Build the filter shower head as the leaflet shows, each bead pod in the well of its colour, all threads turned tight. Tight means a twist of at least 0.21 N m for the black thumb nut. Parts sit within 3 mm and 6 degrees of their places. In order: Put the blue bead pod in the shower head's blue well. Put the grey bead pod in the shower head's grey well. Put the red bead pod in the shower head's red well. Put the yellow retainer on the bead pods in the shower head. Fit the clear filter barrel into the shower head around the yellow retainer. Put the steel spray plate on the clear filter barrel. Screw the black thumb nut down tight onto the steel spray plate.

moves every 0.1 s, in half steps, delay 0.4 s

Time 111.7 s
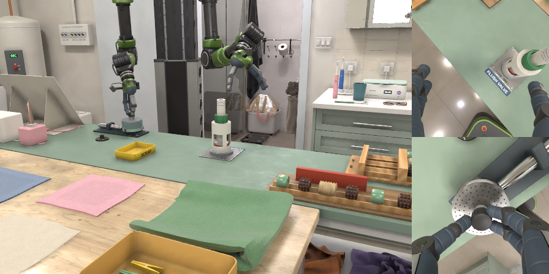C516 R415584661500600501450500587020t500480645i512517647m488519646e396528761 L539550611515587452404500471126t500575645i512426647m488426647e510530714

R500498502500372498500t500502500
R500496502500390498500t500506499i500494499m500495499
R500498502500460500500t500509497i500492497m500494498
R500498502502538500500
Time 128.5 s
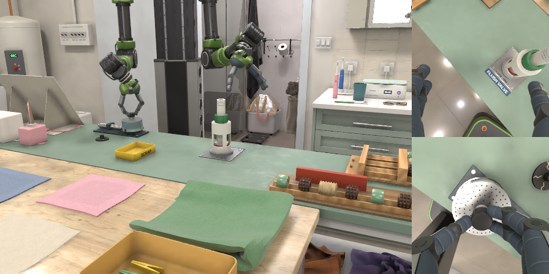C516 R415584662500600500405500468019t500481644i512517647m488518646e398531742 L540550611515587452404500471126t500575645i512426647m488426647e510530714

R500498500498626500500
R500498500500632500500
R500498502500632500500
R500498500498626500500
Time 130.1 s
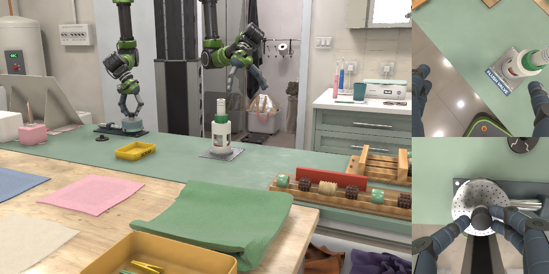C516 R415584661499600499401500512023t500479645i512519647m488520647e398530749 L540550610515587452404500471126t500575645i512426647m488426647e510530714

R500498502500624500500t500509497i500493498m500493498
R500498502500632500500t500509497m500493498
R500498502498634500500
R500498502498628500500t500508497i500494498
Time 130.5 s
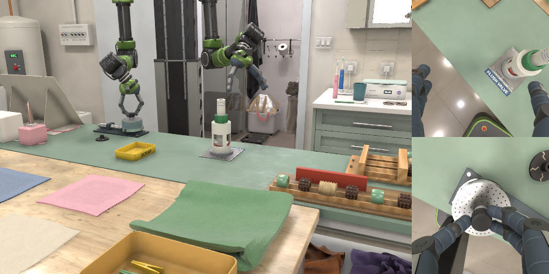C516 R415585661500600500400500497020t500480645i512517647m488519646e398530749 L540550610515587452404500471126t500575645i512426647m488426647e510530714

R500498502496610499500t500506498i500496499m500496499
R502498502498540500500t500502500i500499500m500499500
R502498502498464500500t500499500i500501500m500501500
R501498504500404500500t500498500i500502500m500502500
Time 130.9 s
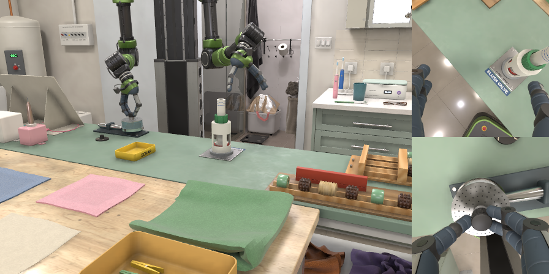C516 R415585661499600501427499569019t500481645i512516646m488518646e397529760 L540550611515587452404500471126t500575645i512426647m488426647e510530714

R502498502498376500500t500497500i500503500m500504500
R502498500498368498500m500503500
R502498500498366498500t500501500i500499500m500499500
R500498502500372498500t500504499i500496499m500496499
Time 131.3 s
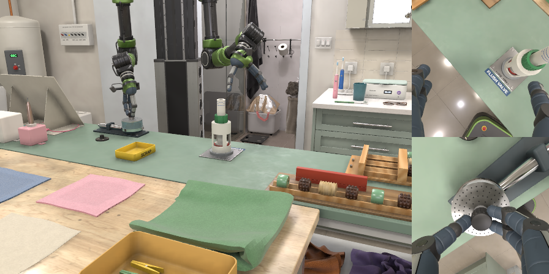C516 R415585661500600501439499579021t500479646i512518647m488519647e397529760 L539550611515587452404500471126t500575645i512426647m488426647e510530714

R499498504500388498500t500508498i500493498m500493499
R500498502500444500500t500509497i500492498m500492498
R500498502500508500500i500492498
R500498500502568500500t500508497m500493498
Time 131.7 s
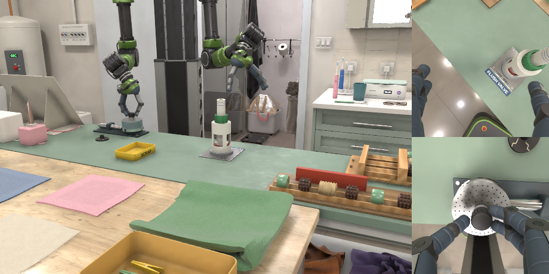C516 R415585661500600499401500512025t500478645i512519647m488520647e398530748 L540550610515587452404500471126t500575645i512426647m488426647e510530714

R500498500502604500500
R500498502500624500500
R500498502498626500500
R500498502498608500500
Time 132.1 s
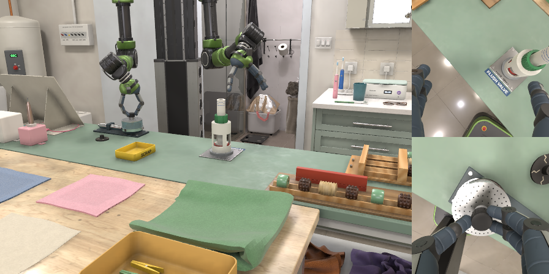C516 R415585661500600500401500486019t500481645i512517646m488518646e398530747 L539550610515587452404500471126t500575645i512426647m488426647e510530714

R500496500498584500500
R500496502498550500500
hold
hold
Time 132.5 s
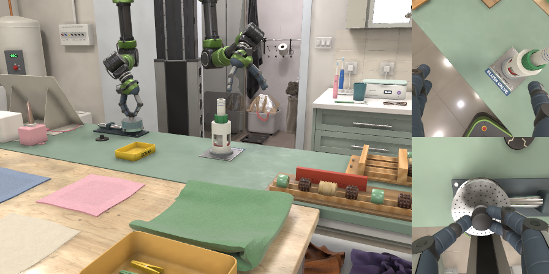C516 R415585661500600501416499555018t500481645i512516646m488518646e398529758 L540550611515587452404500471126t500575645i512426647m488426647e510530714

R502498502500498500500
Ri500496498m500491497
hold
hold
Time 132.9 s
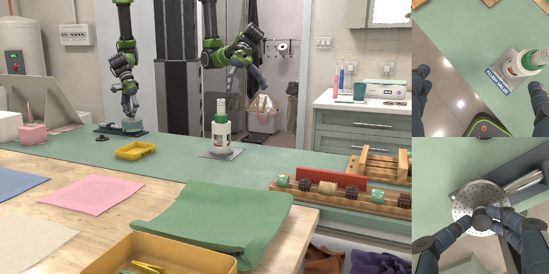C516 R415585661500600500436500576018t500482644i512515646m488519647e397529761 L539550610515587452404500471126t500575645i512426647m488426647e510530714

hold
R501498504500486500500t500505499i500497499m500494498
R503496507500472502500t500501500i500499500m500498500
R503496507500454502500t500499500i500501500m500501500
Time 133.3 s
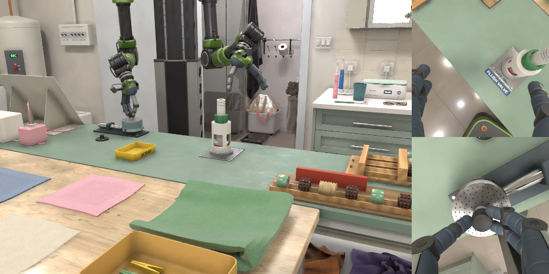C516 R415585661500600500435500576018t500482644i512515646m488519647e397529760 L539550610515587452404500471126t500575645i512426647m488426647e510530714

R501498506500436502500t500498500i500502500m500503500
R501498506500410500500t500498500i500502500m500503500
R499498504500390500500
R500498502500394498500t500499499i500501499
R500498502500414498500t500503501i500499500m500495500
